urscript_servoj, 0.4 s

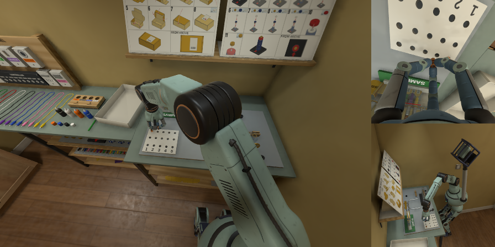R joints -43 44 71 -7 59 -33, 444 418 86, 1 1 -100, 20 98 1, 7, tips 0 -12 145, 10 6 145, -10 6 145. Torso joints 274. Base. Camera 47 218 665, 60 6 -80, 10 -100 0
servoj([-0.7427, 0.7618, 1.2452, -0.1139, 1.0227, -0.5725])
rq_move(243)
set_thumb([0.000, -0.012, 0.145])
set_index([0.010, 0.006, 0.145])
set_middle([-0.010, 0.006, 0.145])
set_torso([0.274])
set_base([0.000, 0.000, 0.0000])

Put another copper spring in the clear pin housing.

servoj([-0.6529, 0.5084, 1.4956, -0.1020, 1.0202, -0.6669])
rq_move(255)
set_thumb([0.000, -0.003, 0.140])
set_index([-0.003, -0.002, 0.137])
set_middle([0.003, -0.002, 0.137])
set_base([0.000, 0.000, 0.0004])
